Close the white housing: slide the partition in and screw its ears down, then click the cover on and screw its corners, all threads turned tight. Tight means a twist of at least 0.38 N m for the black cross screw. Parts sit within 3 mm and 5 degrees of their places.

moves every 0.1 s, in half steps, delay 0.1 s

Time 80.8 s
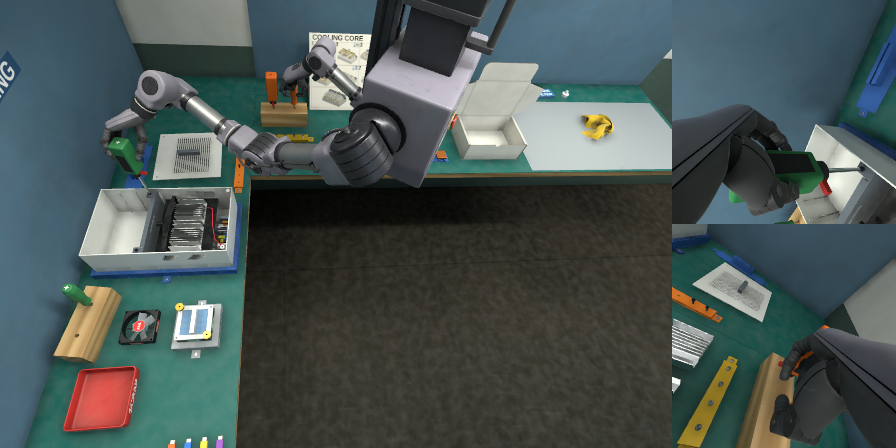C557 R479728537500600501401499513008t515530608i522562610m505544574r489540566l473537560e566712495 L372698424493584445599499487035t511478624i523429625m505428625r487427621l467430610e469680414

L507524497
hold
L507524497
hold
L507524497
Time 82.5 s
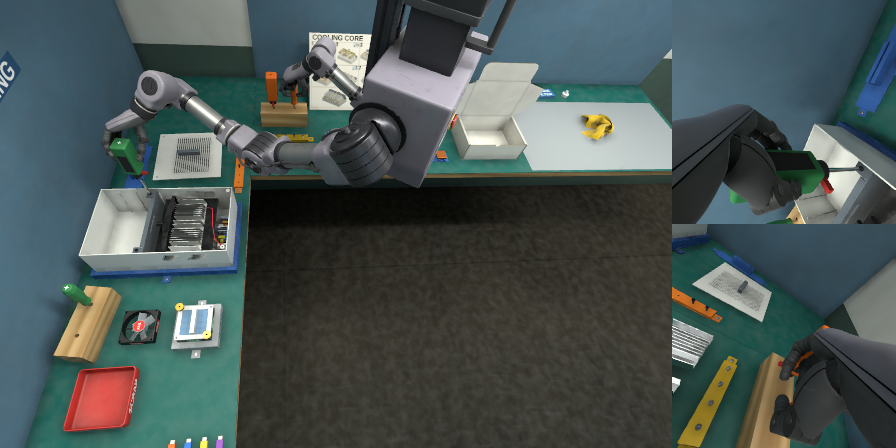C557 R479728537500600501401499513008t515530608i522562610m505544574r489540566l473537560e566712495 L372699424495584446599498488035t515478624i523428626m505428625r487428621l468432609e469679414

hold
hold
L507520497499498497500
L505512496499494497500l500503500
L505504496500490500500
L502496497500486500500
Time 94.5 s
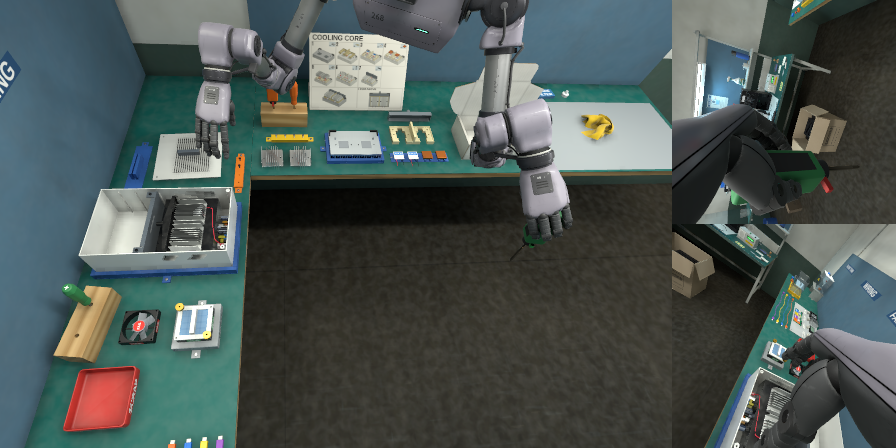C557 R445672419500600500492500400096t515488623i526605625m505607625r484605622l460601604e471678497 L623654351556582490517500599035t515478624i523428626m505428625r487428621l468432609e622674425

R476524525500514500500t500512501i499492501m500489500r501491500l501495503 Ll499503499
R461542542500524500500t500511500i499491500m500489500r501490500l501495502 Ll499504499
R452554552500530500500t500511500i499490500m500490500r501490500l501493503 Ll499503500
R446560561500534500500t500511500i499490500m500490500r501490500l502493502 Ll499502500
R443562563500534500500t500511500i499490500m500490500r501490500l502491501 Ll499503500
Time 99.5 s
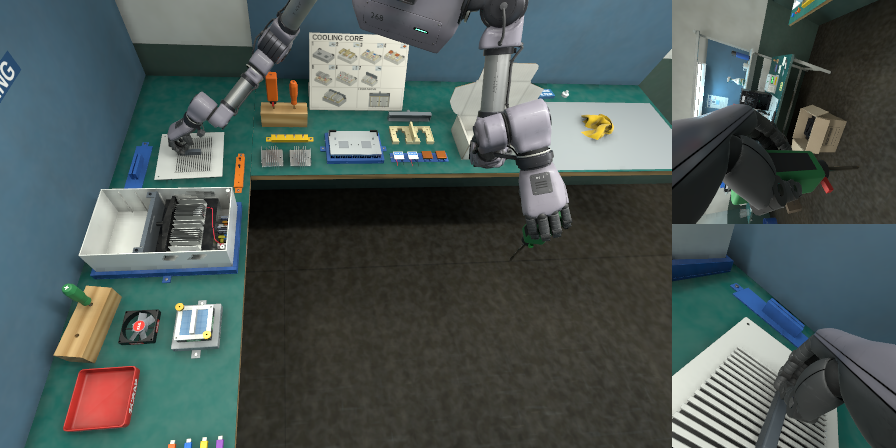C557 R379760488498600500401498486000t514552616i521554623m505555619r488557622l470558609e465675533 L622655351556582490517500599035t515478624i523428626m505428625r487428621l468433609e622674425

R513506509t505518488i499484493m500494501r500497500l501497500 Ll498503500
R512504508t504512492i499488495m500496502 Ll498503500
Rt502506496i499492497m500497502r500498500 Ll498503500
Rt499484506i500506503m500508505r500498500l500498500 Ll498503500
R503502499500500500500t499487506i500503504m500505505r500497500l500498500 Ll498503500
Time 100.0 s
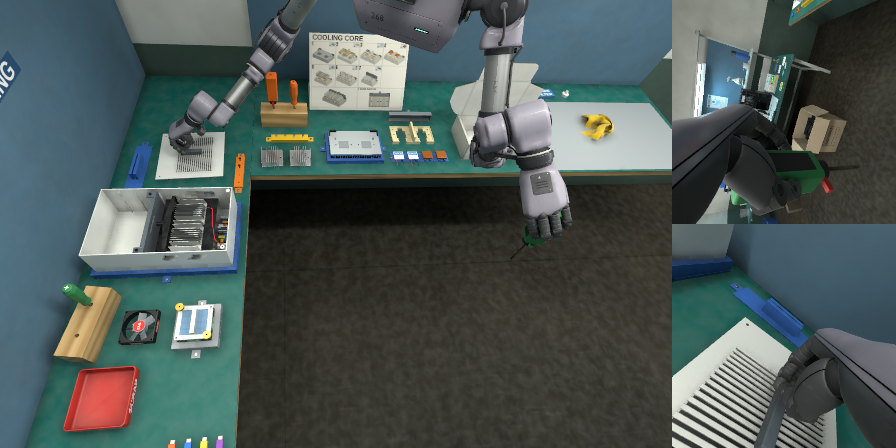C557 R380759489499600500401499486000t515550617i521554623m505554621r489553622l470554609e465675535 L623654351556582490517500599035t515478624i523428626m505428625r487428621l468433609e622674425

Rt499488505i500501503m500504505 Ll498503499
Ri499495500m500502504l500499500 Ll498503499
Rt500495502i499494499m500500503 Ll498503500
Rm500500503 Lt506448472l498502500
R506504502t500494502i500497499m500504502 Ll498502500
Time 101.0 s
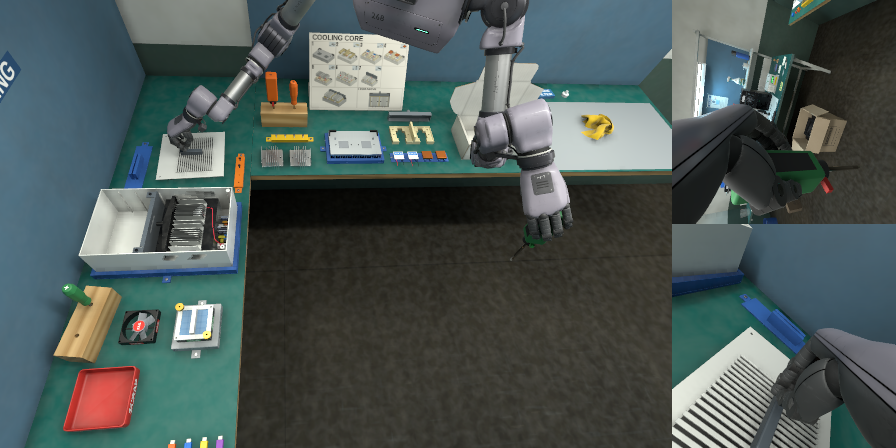C557 R381751486499600501403499476000t512546620i520547624m505551623r489550622l471552609e464672541 L623654351556582490517500599035t515478624i523428626m505428625r487428621l468432609e622674425

R514406459499460497500i498480487m500486493 Ll498503500
R517410459499460497500m500485492 Ll498502500
R519418453501460498500 Ll498502500
R523440439501460498500t509528481i499485491m500487494 Ll498503500
R528466423501462498500t507522486i499489494m500489495 Ll498503500
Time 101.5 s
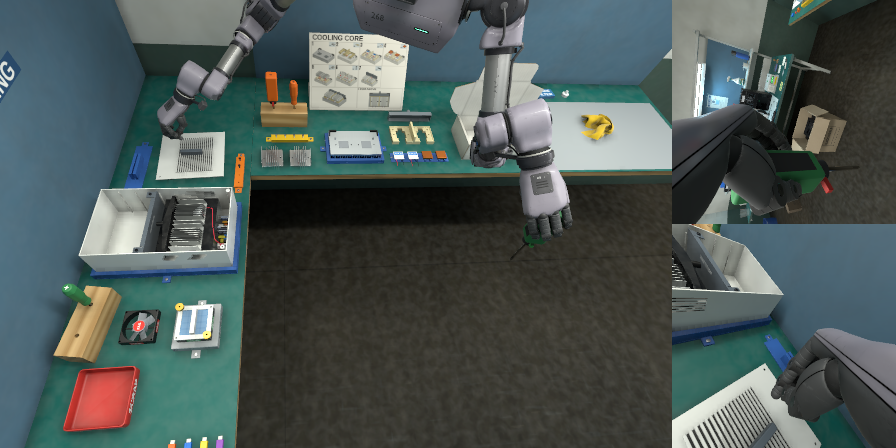C557 R385728476499600501417500444000t511549619i520542622m505553625r489550622l471552609e454659552 L623654351556582491517500599035t515478624i523428626m505428625r487428621l468432609e622674425

R533486412501462498500t505516491i499492497m500492497 Ll498503500
R535498406501462498500t504508495i500496499m500494498 Ll498503500
R536502404501462498500t503501499i500499500m500497500 Ll498503500
R539502399500460500500t502494501i500504501m500499500 Ll498503499
R537502402502462501500t502493502i500506502m500500501 Ll498503499
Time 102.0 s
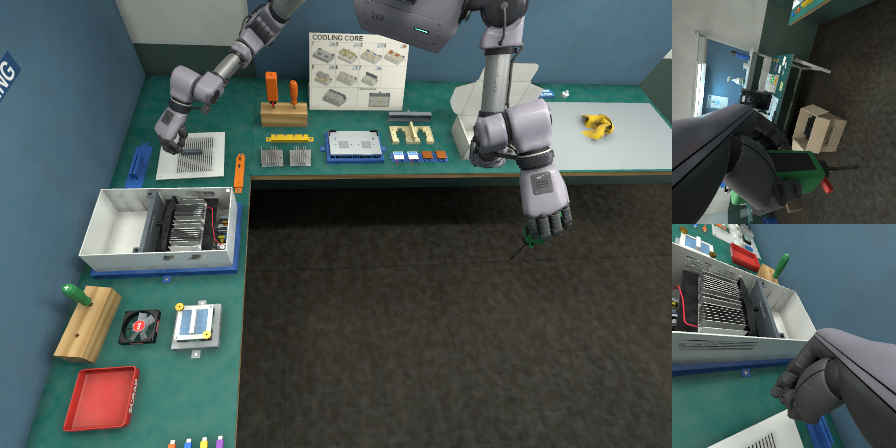C557 R395724450500600502445502417000t511545619i520545624m505553626r489550622l471552609e457670532 L623654351557582490517500599035t515478624i523428626m505428625r487428621l468432609e622674425

R535502401502462501500t502494502 Ll498503500
R537502398500460500500t502496501 Ll498502500
R536502400502460501500m500499499 Ll498503500
R538502401502462501500t502510497i500497499m500496498 Ll498503500
R538502401502462501500t504529485i499485493m500491495 Ll498503500
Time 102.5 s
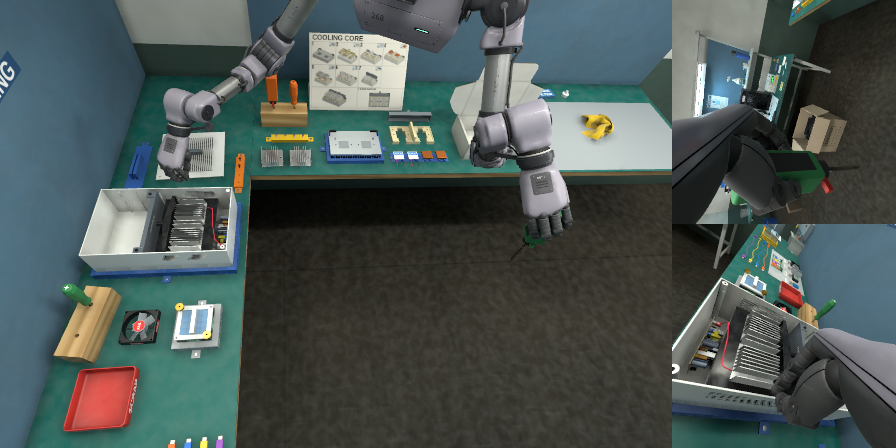C557 R404725424498600503478503403000t512539621i521548625m505552626r489550622l471552609e462674504 L623654351557582490517500599035t515478624i523428626m505428625r487428621l468432609e622675425

R536502404502464501500t500491502i500505502m500499501 Ll498503500
R535500406500464500500t500490503m500500501 Ll498503499
R529500426500472500500t501493503 Ll498503499
R519500453500482500500t501498501i500502500 Ll498503500
R509502479500492500500t501500501i500499500 Ll498502500
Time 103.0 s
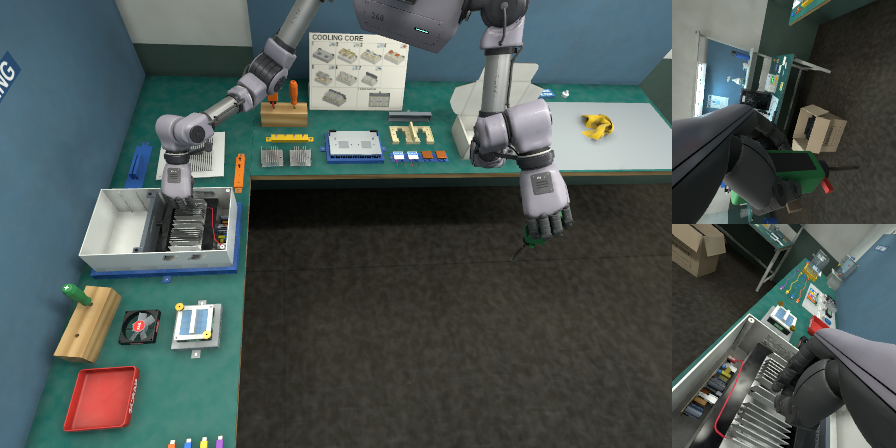C557 R413725401497600503507503400001t512536622i521553626m505551626r489550622l471552609e465668481 L623654351557582490517500599035t515478624i523428626m505428625r487428621l468433609e622674425

Rt501500501m500500499 Ll498502500
R500500500t501500501 Ll498503500
R500500500500500500500t502502501i500499500 Ll498503500
Ri500499500 Ll498503500
Rt501503500m500499500 Ll498503500
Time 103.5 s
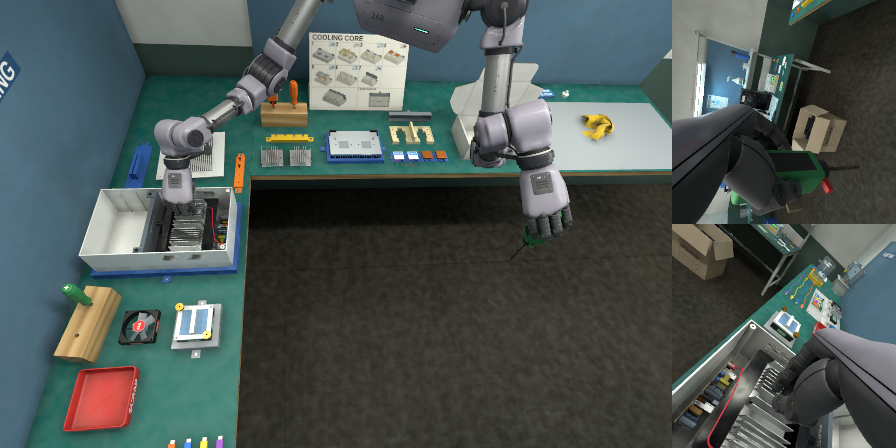C557 R414725399497600503509503400000t514536624i521552626m505551625r489550622l471552609e465667480 L623654351556582490517500599035t515478624i523428626m505428625r487428621l468432609e622674425

Rt500504500 Ll498503500
R502506501494500501500t501504501 Ll498503499
R502512504490502501500t501504501 Ll498503499
R506522506486504500500t502509497i500495498m500498499 Ll498503500
R506526506480506501500t501510496 Ll498502500
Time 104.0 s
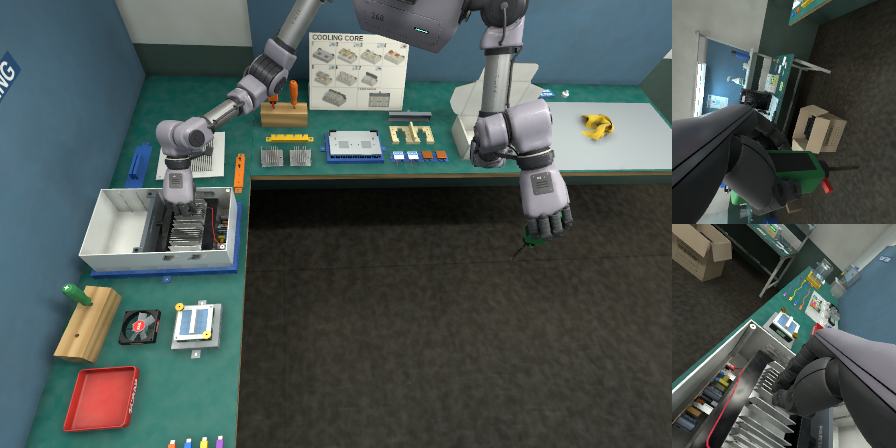C557 R414727400497600499508499400000t515540625i521551626m505551625r489550622l471552609e465670484 L623654351556582490517500599035t515478624i523428626m505428625r487428621l468432609e622674425

R507530507477506499500t501503498i500498499m500499499 Ll498502500
R509530508477504499500t501503499 Ll498503500
R507522504483504501500 Ll498503500
R505516503488502500500t501505498 Ll498503500
Ll498503500
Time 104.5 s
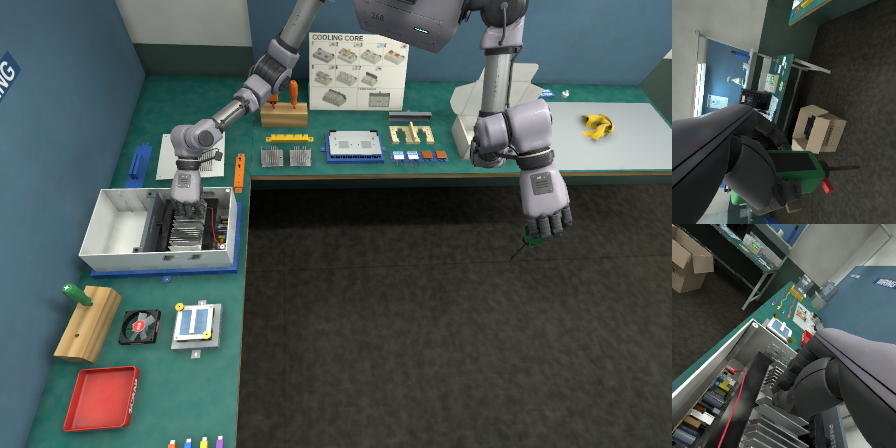C557 R416733401496598481504482402000t514539624i521548625m505550625r489550622l471552609e467674492 L623654351556582491517500599035t515478624i523428626m505428625r487428621l468432609e622674425

R499502502497500501500 Ll498503500
Ll498503499
Ri500501500 Ll498504499
R499500497 Ll498503500
R499506497496502500500 Ll498502500
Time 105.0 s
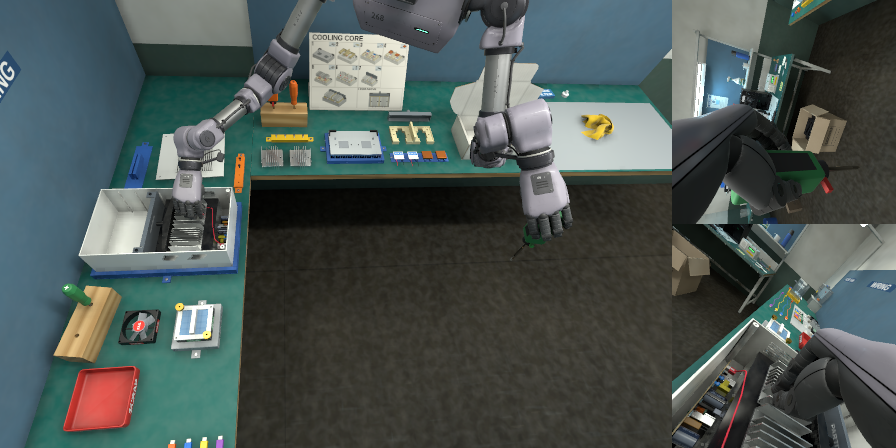C557 R416734401496598479504479402000t514539624i521548625m505550625r489550622l471552609e467674493 L623654351556582490517500599035t515478624i523428626m505428625r487428621l468433609e622674425

R502512497493502500500t501504499 Ll498503500
R503520499491502499500 Ll498503500
R502520497490502501500 Ll498503500
R499520497 Ll498503500
R501520498 Ll498503499
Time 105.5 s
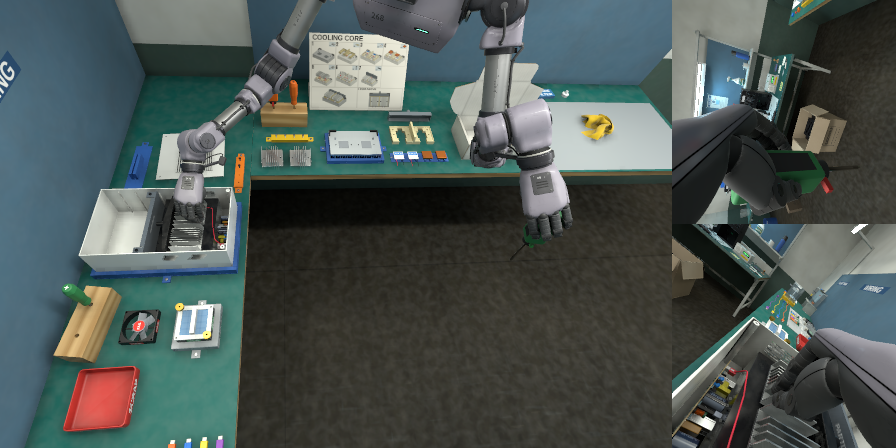C557 R416737400495596473503473404000t514539624i521548625m505550625r489550622l471552609e467675493 L623654351556582490517500599035t515478624i523428626m505428625r487428621l468432609e622674425

R501518498 Ll498503499
R503524499t502524489i499487494m500492497r500496500l501496500 Ll498503500
R503530499t505540474i498476486m500487493 Ll498502500
R506534499t508545465i498472482m500485492 Ll498502500
R505536496498500499500t508543467 Lt506448473l498503500
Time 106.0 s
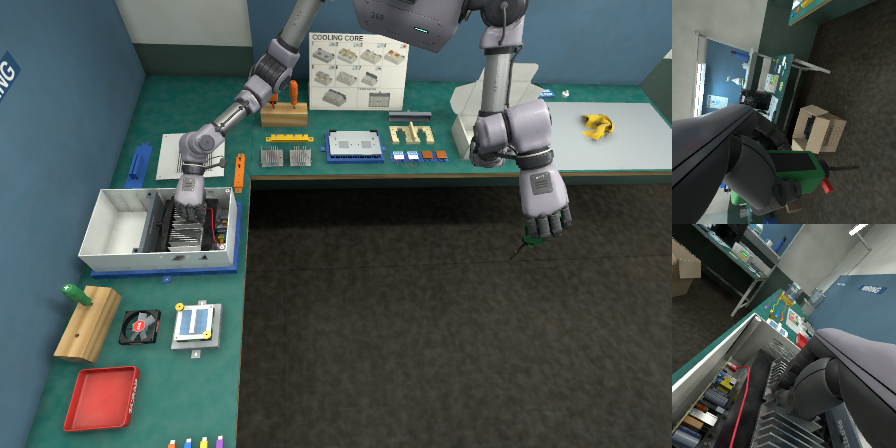C557 R416740400495596473502473404000t514544622i521549625m505548624r489547622l472549609e467674493 L623655351556582491517500599035t515478624i523428626m505428625r487428621l468432609e622674425

R505538496 Ll498503500
Ll498503500
Rt509543469i498472483 Ll498503500
Ll498503500
Ll498503499
R505534496i498471482 Ll498503499
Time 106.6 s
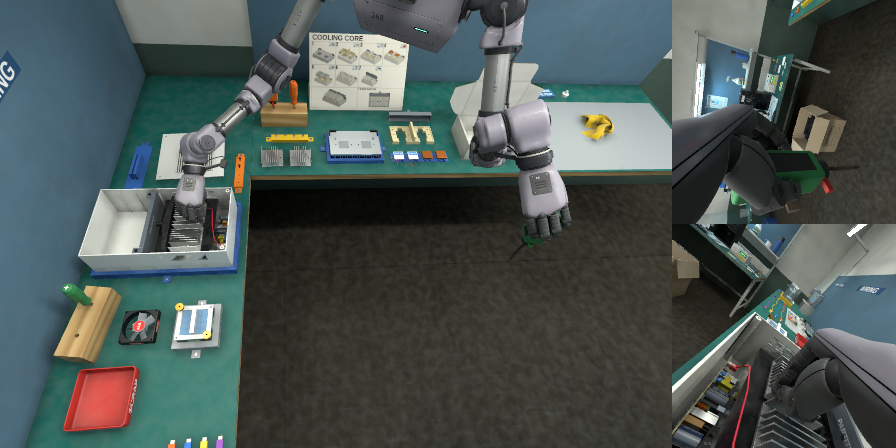C557 R416740400495596472502472404000t513545621i520548625m505548623r489547622l472548609e467675493 L622655351556582491517500599035t515478624i523428626m505428625r487428621l468432609e622675425

R505524496 Ll498503500
R505514496t510544469 Ll498502500
R504502493i498471482 Ll498502500
R504494493 Ll498503500
R504492493 Ll498503500
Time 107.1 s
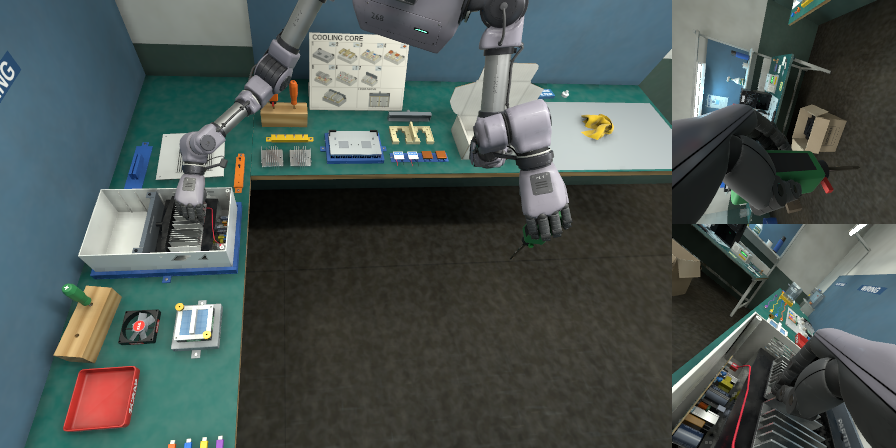C557 R416740400495596473502473404000t513546622i520548625m505548624r489547622l472548609e467675493 L623655351556582491517500599035t514478624i523428626m505428625r487428621l468432609e622675425

Rm500485491 Ll498503500
Rt504508498i499494497m500497498r500502500l500501500 Ll498503500
Rt504508498i500495498r500504500l499504500 Ll498503499
Rt504514495i499491496m500495497 Ll498503499
Rt506528485i499482491m500491495 Ll498503500
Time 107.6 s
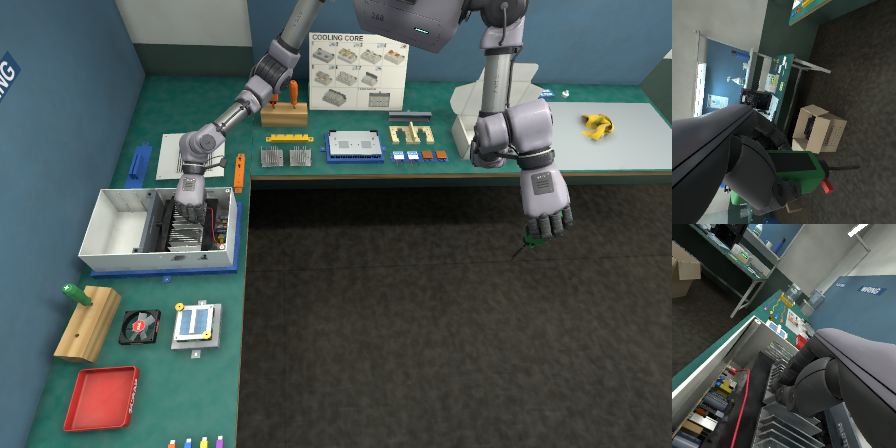C557 R416739400495596472502472404000t514545623i521551626m505550626r489548622l471550609e467675493 L623654351556582490517500599035t514478624i523428626m505428625r487428621l468432609e622674425

Rt509541471i498473484m500486491 Ll497502500
R500498500i498473484 Ll497502500
R500494500t509539470i498473484 Ll498503500
R500490500t507529481i498481490m500489494 Ll498503500
R500488500t505521487i499486493m500491495 Ll498503500
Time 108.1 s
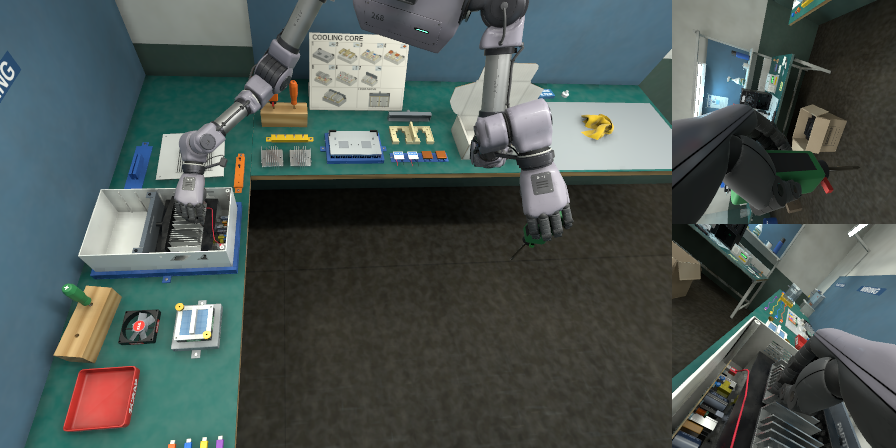C557 R416738400496596472502472404000t512549621i521549625m505552626r489550622l471552609e467675493 L623654351556582490517500599035t514478624i523428626m505428625r487428621l468432609e622674425

R500490500t504514492i499490496m500493497 Ll498503500
R500492500t503508494i499493497m500495498 Ll498503500
Rt501502497i500496499m500498499 Ll498503499
Rt500495500i500500501m500501501 Ll498503499
Ll497503500
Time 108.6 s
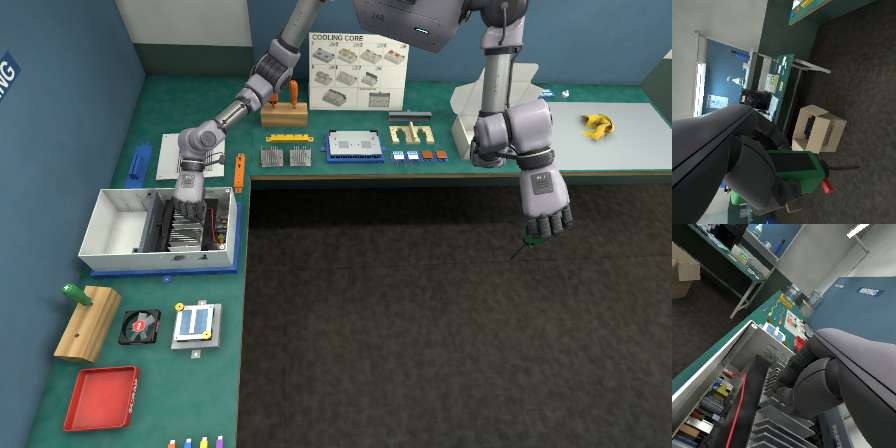C557 R416735400495596472502472404000t513546621i521551626m505551626r489550622l471552609e467675495 L623654351556582490517500599035t514478624i523428626m505428625r487428621l468432609e622674425

Ll497502500
R499502497 Ll497502500
R499506497 Ll497503500
R499510497497500501500 Ll497503500
R500516500m500499499 Ll497503500
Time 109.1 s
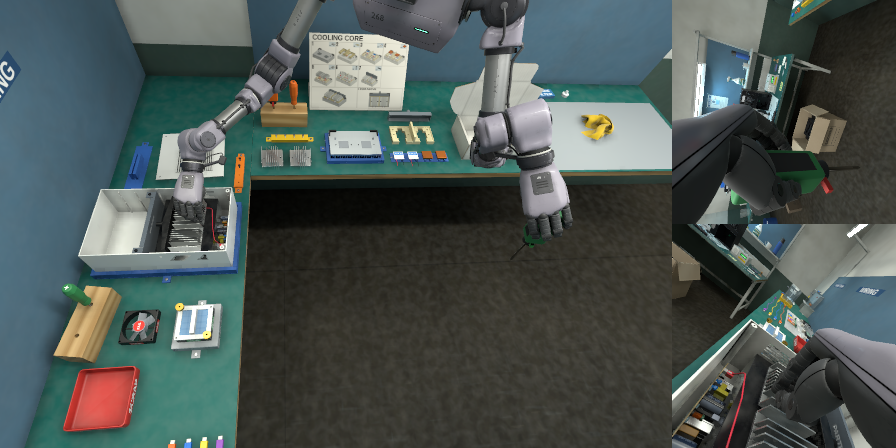C557 R416736399496596472502472404000t512542621i521550626m505552627r489550622l471552609e467675494 L623654351556582490517500599035t514478624i523428626m505428625r487428621l468432609e622674425

R500518500497502501500 Lt507448473l497503500
R501518498m500498499 Ll497503500
R501518498t501501500 Ll497503500
R500520500t502510498i500495499m500497499 Ll497503500
R502526504t505529486i499484492m500492496 Ll497503499
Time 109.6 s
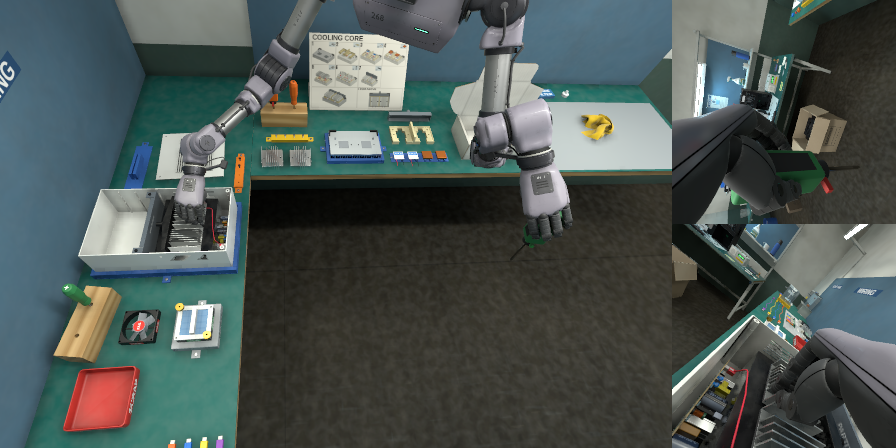C557 R416739399495595469502469405000t513542621i521550626m505550624r489550622l471552609e467674492 L623654351556582490517500599035t515478624i523428626m505428625r487428621l468432609e622674425

R501532506t509544471i498475485m500488494 Ll497503499
R503536509t510544468i498474483m500486493 Ll497503500
R505542510t510542469i498471483m500484494r500496500l501496500 Ll497502500
R505546510 Ll497502500
R505552510 Ll497503500
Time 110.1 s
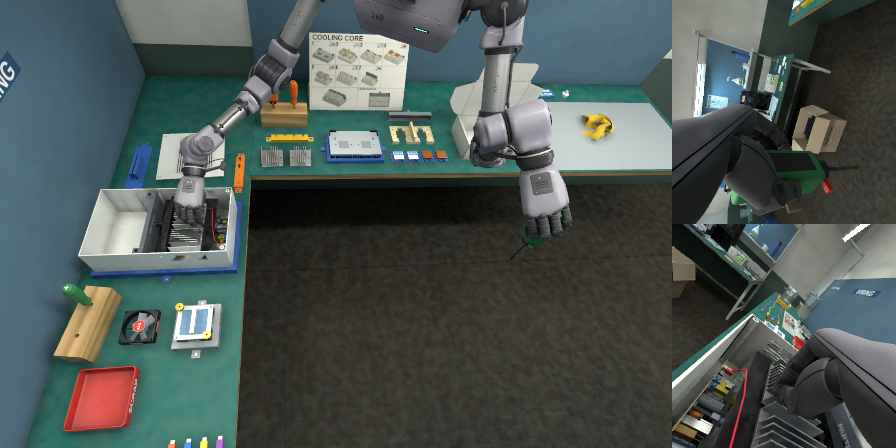C557 R415740398494595468502468405000t512548621i520546624m505551623r489548622l471550610e467674492 L622655351556582490517500599035t515478624i523428626m505428625r487428621l468432609e622674425

R505554510i498473483m500483494 Ll497503500
R503502499500500500500t511542469 L502498501l497503500
Ll497503500
Rm500480490 Ll497503500
Rt512538471 Ll497503500
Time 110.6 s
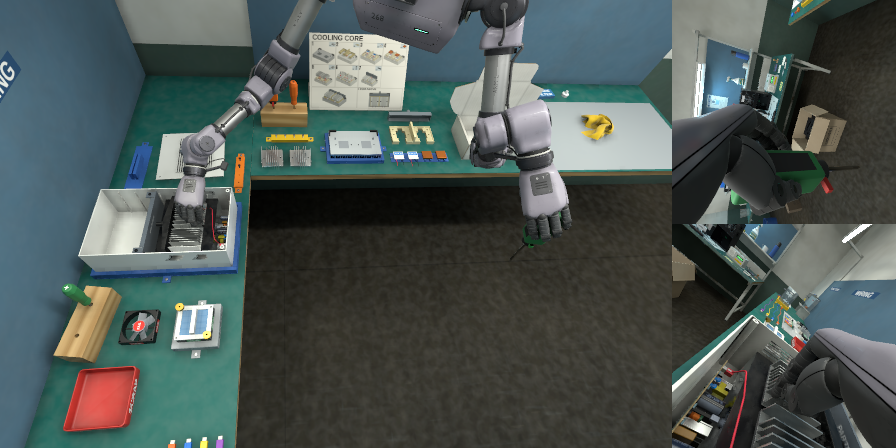C557 R416740398494594468502468405000t511551620i520542623m505554627r489547622l472548609e467675492 L623655351557582491517500599035t515478624i523428626m505428625r487428621l468432609e622675425

Ri498479486 Ll497503500
Ll497503499
R500502504t512535474i498480487m500479488 Ll497503499
R499500509t509530481i499485489m500481490 Ll497503500
R500498512503500499500t508523488i499489492m500484493 Ll497502500
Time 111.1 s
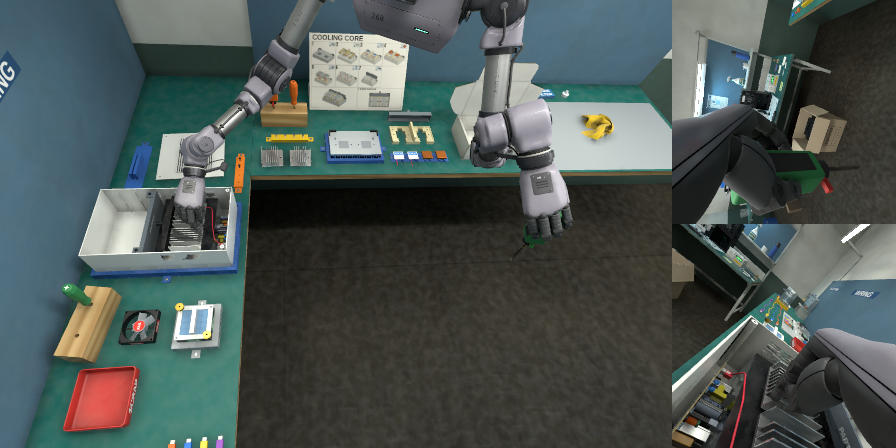C557 R416740398494594468502468405000t510551620i520540622m505555627r489547622l472548609e467674492 L623654351556582490517500599035t515478624i523428626m505428625r487428621l468432609e622675425

R500498514504500500500t506516493i499492494m500486494 Ll497502500
R500496514506500499500t504499502i500502500m500494497r500502500l500501500 Ll497503500
R501496506t503497502i501508502m500495497r500504500l499504500 Ll497503500
Rt502493503i501509503m500497498 Ll497503500
Rt501493503m500496499 Ll497503500
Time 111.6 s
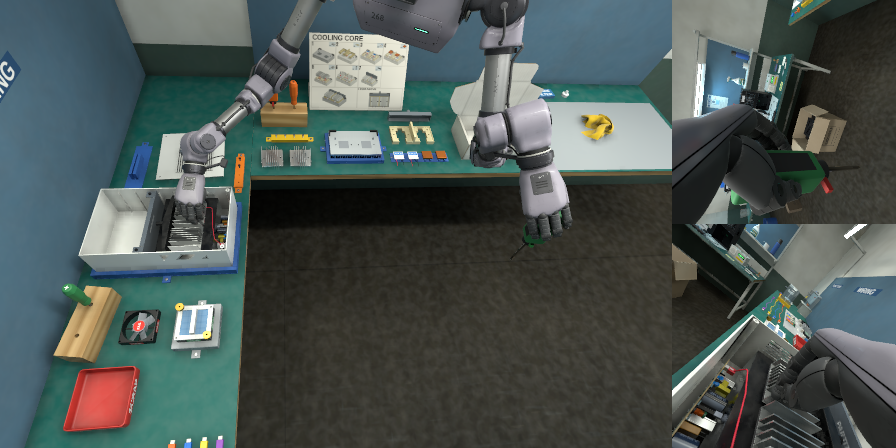C557 R416739400495595470501470405000t511551621i520543621m505556628r489549622l471550609e467675494 L623654351556582490517500599035t515478624i523428626m505428625r487428621l468432609e622675425

Ll497503500
R500500500t500493502 Ll497503500
R500496500 Ll497503500
R500490500t500493502i501506503m500496498 Ll497503500
R500486500 Ll497503499
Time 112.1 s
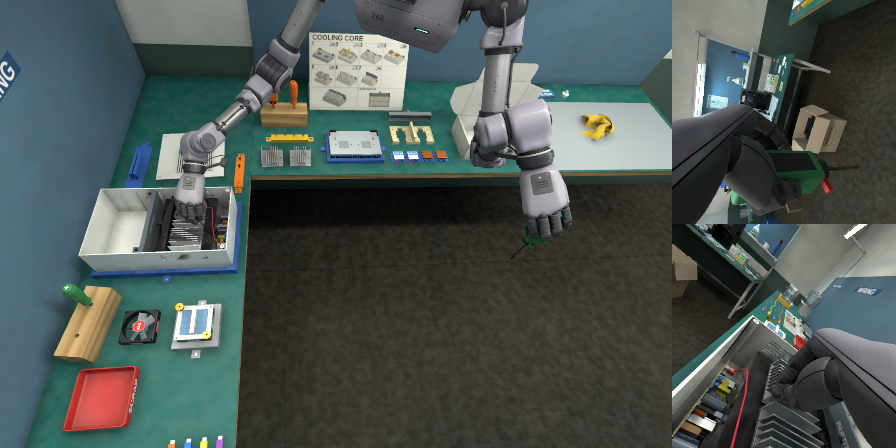C557 R416738400495595470501470405000t510551621i520544621m505556629r489550622l471552609e467675495 L623655351556582490517500599035t515478624i523428626m505428625r487428621l468432609e622675425

R500488500t499493502m500496499 Ll497503499
Ri501506503 Ll497503500
R501498498m500497499 Ll497502500
Rt499493502i501507503 Ll497502500
Rt498493502 Ll497503500
Rt498493501 Ll497503500
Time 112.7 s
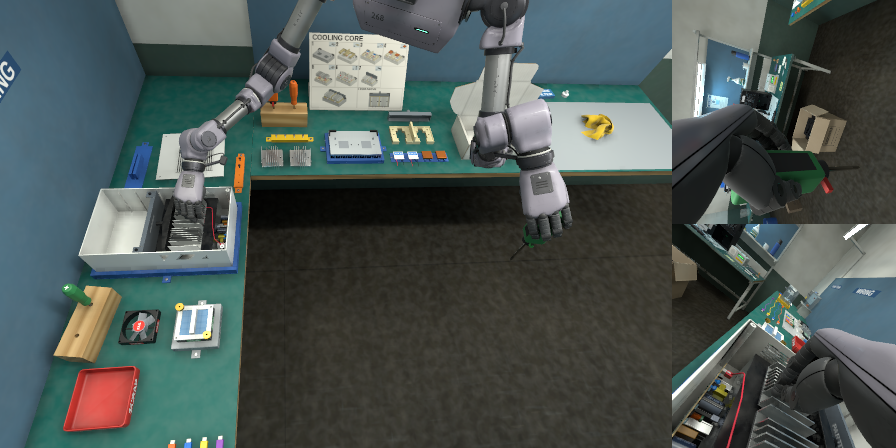C557 R416736400495595470501470405000t510550621i520545623m505556629r489550622l471552609e468675496 L623655351556582490517500599035t515478624i523428626m505428625r487428621l468432609e622675425

Ll497503500
R499506497497500501500 Ll497503500
R499510494494500501500 Ll497503500
R500514496494502501500 Ll497503500
R499516497 Ll497503500
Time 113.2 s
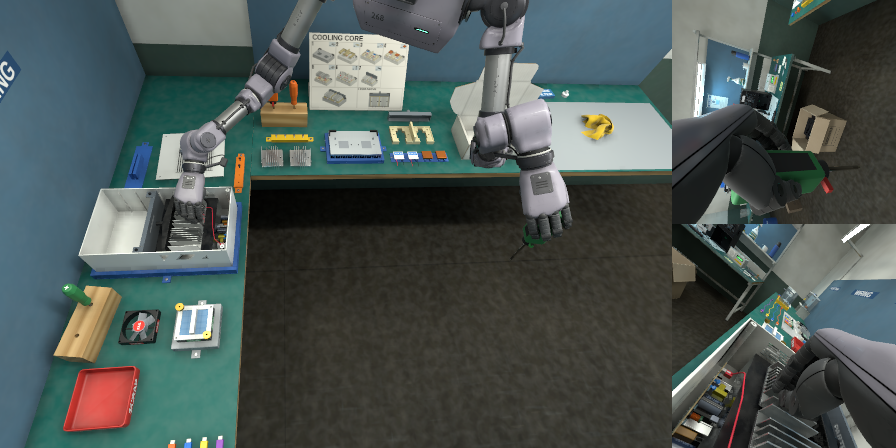C557 R416738400494595468501468405000t508544622i521551625m505555628r489550622l471552609e467675495 L623655351556582490517500599035t515478624i523428626m505428625r487428621l468432609e622675425

R501520498t500509497i499493498m500495498 Ll497503499
R499516497t502524488i499485493m500491495 Ll497503499
R500518500t503520490i499484493m500489495r500496500l501496500 Ll497503500
R501520503500500500500t506518492m500489495 Ll497502500
R500526504t507519492i499488495m500488495 Ll497502500
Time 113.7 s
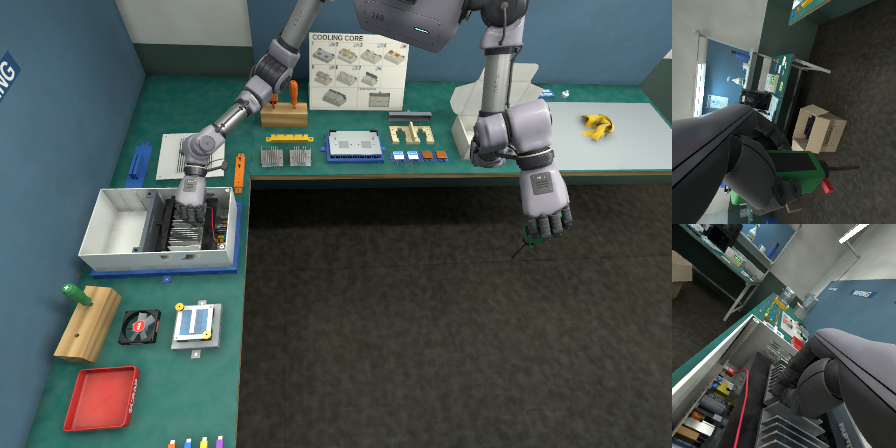C557 R416740399494594466501466406000t507548620i520545623m505554628r489549622l471549610e467675493 L623655351556582490517500599035t515478624i523428626m505428625r487428621l468432609e622674425

R500534504t508520490i499488494m500488494 Ll497503500
R501540506t508522490i499487494m500488494 Ll497503500
R501546506t509523489i499487493m500487493 Ll497503500
R501552506t510524488i499486493 Ll497503500
R501500498500500500500i499486492m500486492 Ll497503500
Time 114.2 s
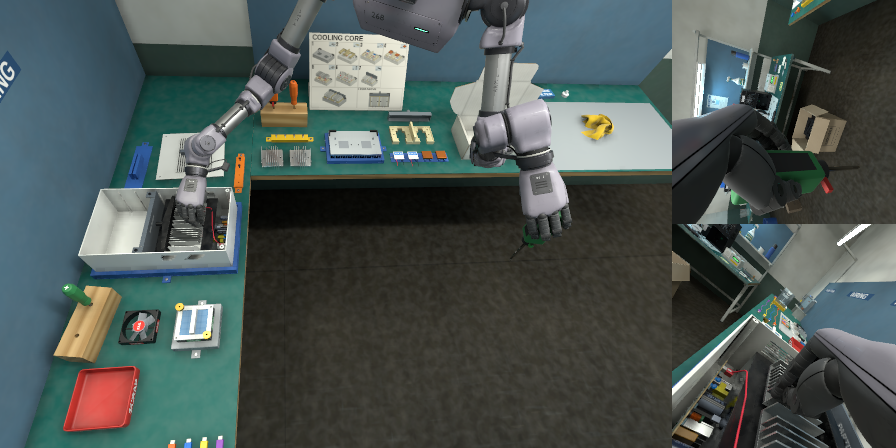C557 R416740399493593465501465406000t507548621i520544623m505553628r489549622l472548609e468675494 L623655351556582491517500599035t515478624i523428626m505428625r487428621l468432609e622674426

Rt511525487i499485492m500486492 Ll497503500
Rt511526486m500485492 Ll497503500
Rt511527485i499484491 Ll497503499
Rt511528484i499483490m500484491 Ll497503499
Ri499482490m500483490 Ll497503500
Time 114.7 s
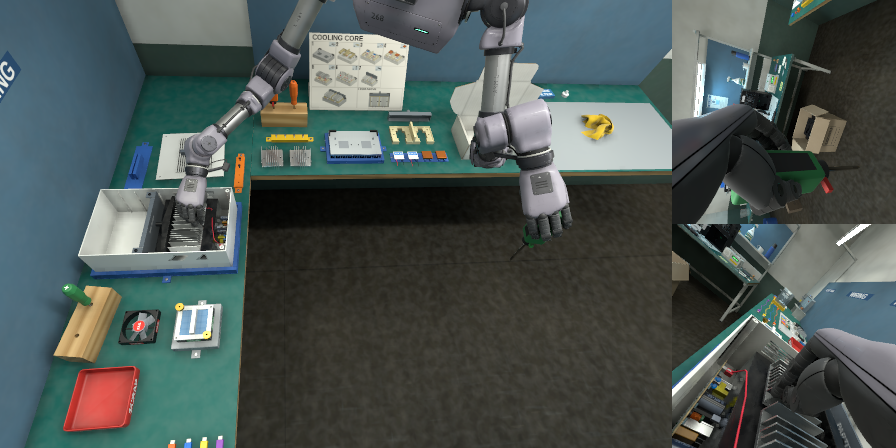C557 R416740398493593465500465406000t508549621i520545624m505554628r489547622l472548609e468675494 L623655351556582490517500599035t515478624i523428626m505428625r487428621l468432609e622675425

R500498500501498498500t512529483 Ll497502500
R499496502504498498500t512530482i498481489m500482490 Ll497502500
R499494502504498498500 Ll497503500
Rt512531480i498479488m500481489 L500500500l497503500
Ll497503500
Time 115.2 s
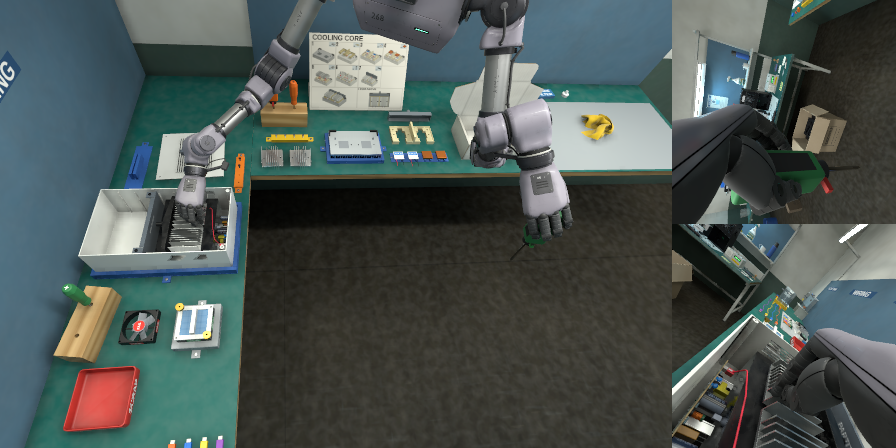C557 R416740399494594467501467406000t509550621i520545624m505554629r489547622l472548609e467675493 L623654351556582490517500599035t515478624i523428626m505428625r487428621l468432609e622675425

Rt512532479i498478487 Ll497503500
Rt512533478 Ll497503500
R498498499t510524485i499485491m500486491r500504500l499504500 Ll497503500
R498500499t507502498i500503499m500500496r499508499l498510501 Ll497503500
Rt506481503i502517502m500510497r498518500l496517501 Ll497503500
Rt506476504i502521502m500512498r499514500l497513500 Ll497503499
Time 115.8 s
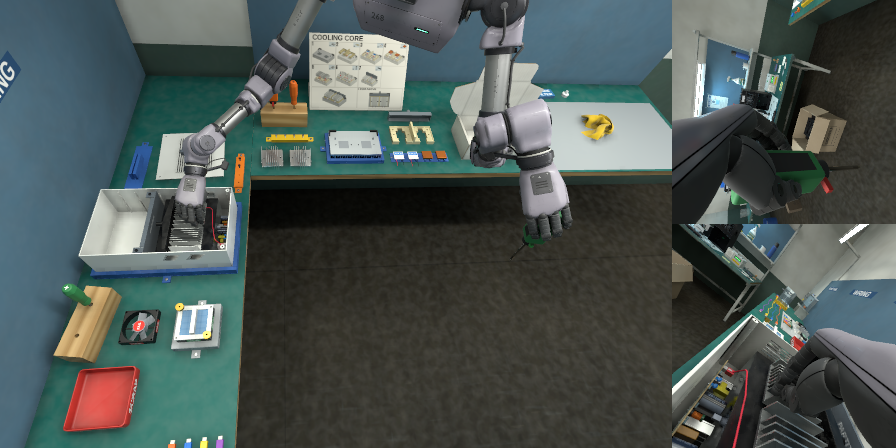C557 R416740399494594467501467406000t511548620i521548623m505558626r488556621l470559610e467675493 L623655351556582490517500599035t515478624i523428626m505428625r487428621l468432609e622675425

Rt503477504m500509499r499511500l499506499 Ll497503499
Rt502484503r499506500l499505499 Ll497503500
R505508508501500498500t501485503 Ll497502500
Rt501484503 Ll497502500
R505510508t500482503 Ll497503500
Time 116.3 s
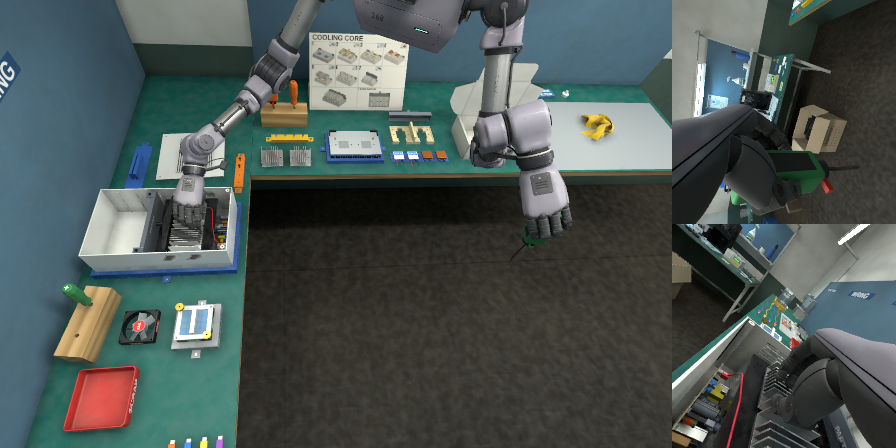C557 R415738398494594466501466406018t516534622i522568626m505567625r487568622l467568609e467675493 L623655351556582490517500599035t515478624i523428626m505428625r487428621l468432609e622675425

Rt499481503 Ll497503500
Rt499480503 Ll497503500
R503502509t499480503 Ll497503500
R505486510t499479503 Ll497503500
R502464511t498480503 Ll497503500
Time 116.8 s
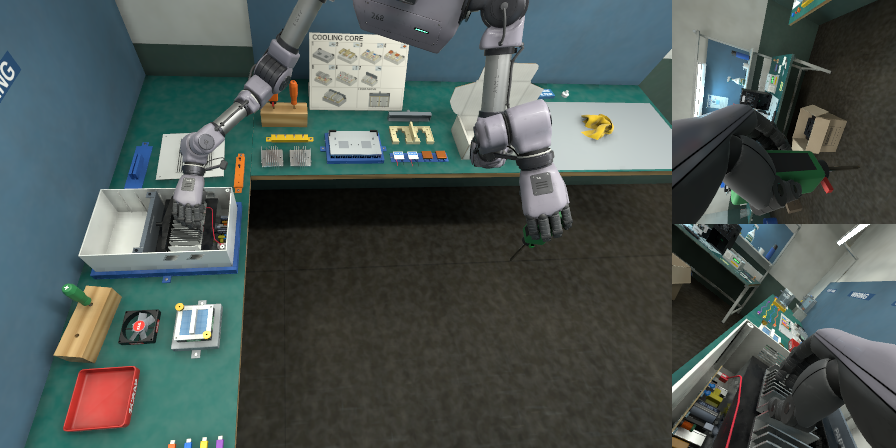C557 R415737398494594466501466406028t516525624i522568626m505567625r487568622l467569609e467675493 L623655351556582490517500599035t515478624i523428626m505428625r487428621l468432609e622675425

R501438503t499498500 Ll497503500
R508424505503500499500t499509499 Ll497503499
R522428514508502498500t500512499 Ll497503499
R543434526514502497500t500509499 Ll497503500
R558438535518504495500 Ll497502500
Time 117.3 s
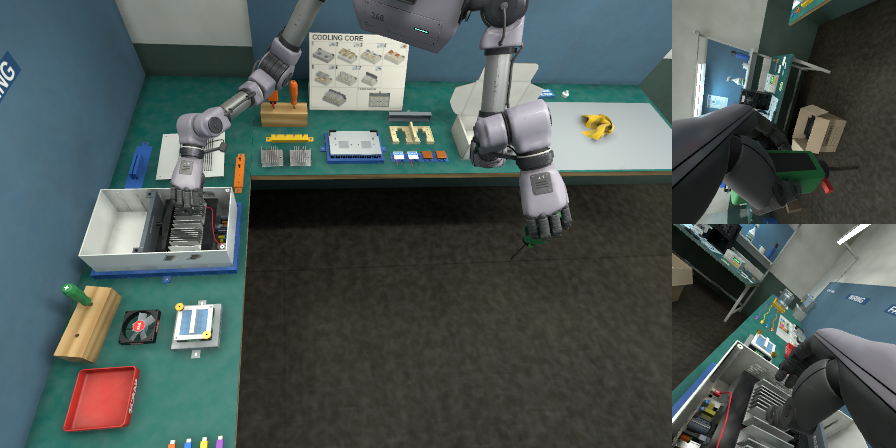C557 R419721401495595471500471404030t515523625i522568626m505567625r487568622l467569609e468677501 L623655351556582490517500599035t515478624i523428626m505428625r487428621l468432609e622675425

R570440543523506494500 Ll497502500
R573442545525506495500 Ll497503500
R573442545525504495500 Ll497502500
R572444544523504494500 Ll497503500
R558454535520504494500 Ll497503500
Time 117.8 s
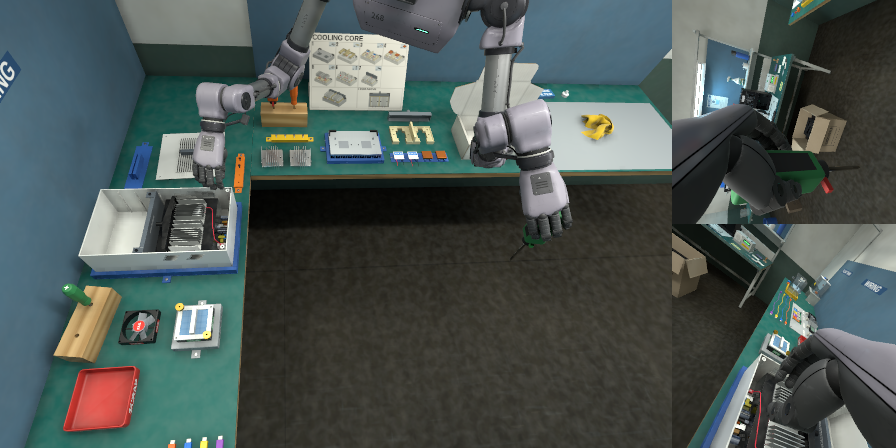C557 R439704415498600492494492401026t515526624i522568626m505567625r487568622l467569609e478683508 L623655351556582491517500599035t515478624i523428626m505428625r487428621l468432609e622675425

R543466526515502495500 Ll497503500
R525482514509500497500 Ll497503500
Ll497503500
Ll497503500
Ll497503499
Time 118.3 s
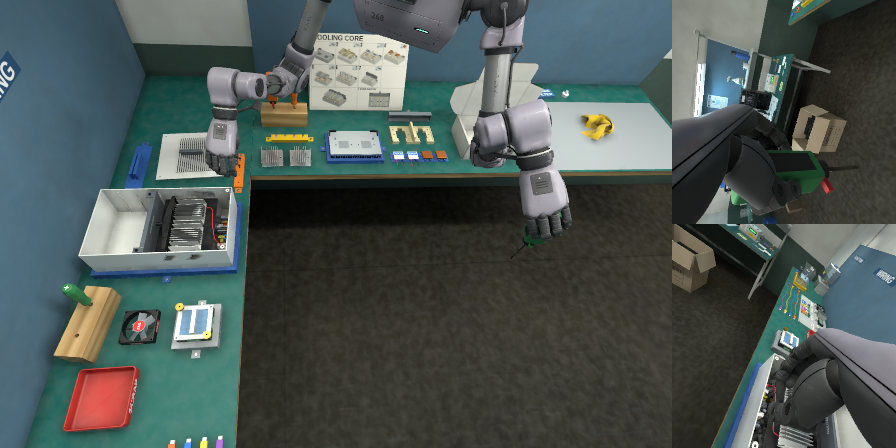C557 R445699419500600500492500400026t515526624i522568626m505567625r487568622l467569609e481684507 L623655351556582490517500599035t515478624i523428626m505428625r487428621l468432609e622675425

Ll497503499
Ll497503500 B499497508
Ll497502500 B497491523
Ll497502500 B496484541
R499500502 Ll497503500 B495478555
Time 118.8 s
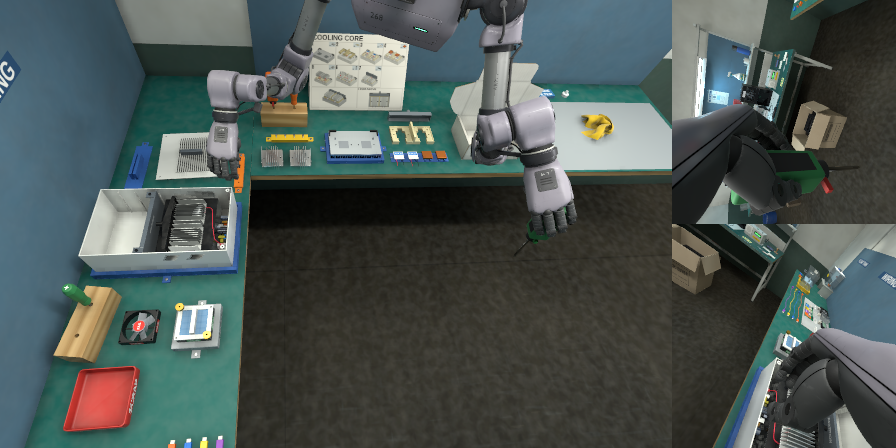C557 R448699414500600500499500400026t515526624i522568626m505567625r487568622l467569609e478684504 L629655357557582494511500599035t515478624i523428626m505428625r487428621l468432609e624675431

Ll497502500 B495475562
Ll497503500 B495475560
Ll497503500 B496480550
Ll497503500 B497486536
Ll497503500 B499494516
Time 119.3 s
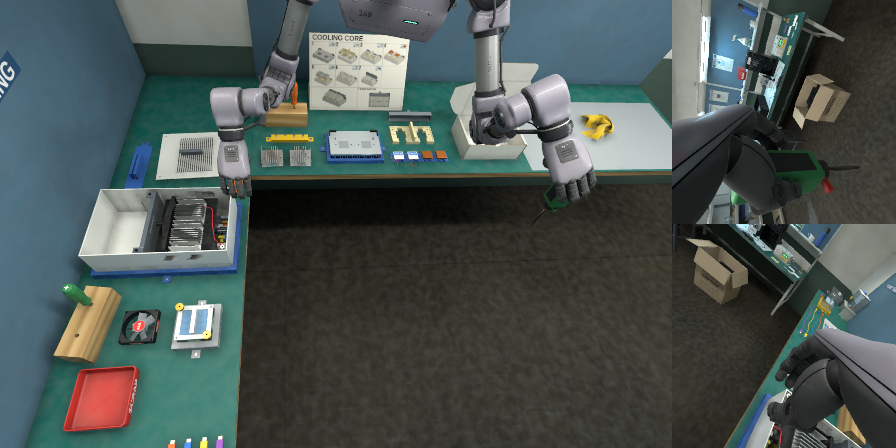C557 R456699400500600500517500401026t515526624i522568626m505567625r487568622l467569609e471684495 L646655378557582504492500600035t515478624i523428626m505428625r487428621l468432609e627675449

Ll497503500
Li498530489l497503500
Ll497503499
Ll497503499
Ll497503500
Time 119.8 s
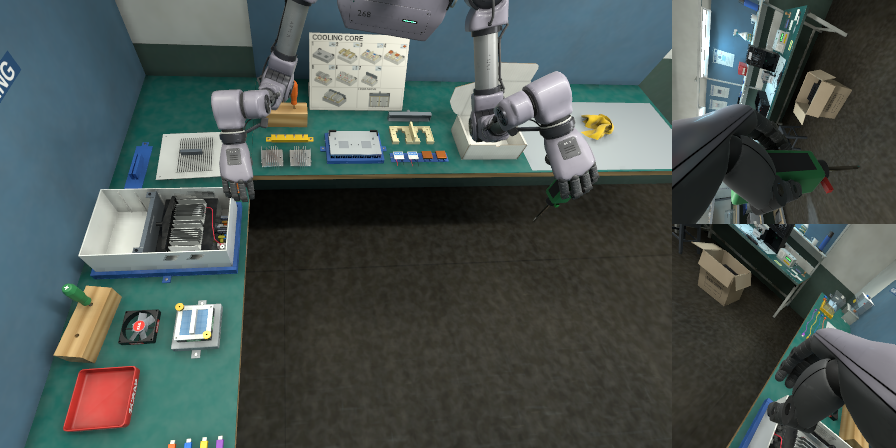C557 R457699399501600500518500402026t515526624i522568626m505567625r487568622l467569609e470684494 L647655380557582505491500600035t515478624i523428626m505428625r487428621l468432609e627675451

Ll497502500
Ll497502500
Ll497503500
Ll497502500
Ll497503500
R498500503500502500500t500497500i500503500m500503500r500503500l499503500 Lr501508498l497503500
R493502507500510500500t500495500i500505500m500505500r500504500l499505500 Ll497503500
R486506517500518500500r500504500l499504500 Ll497503500
R481508526500528500500 Ll497503500
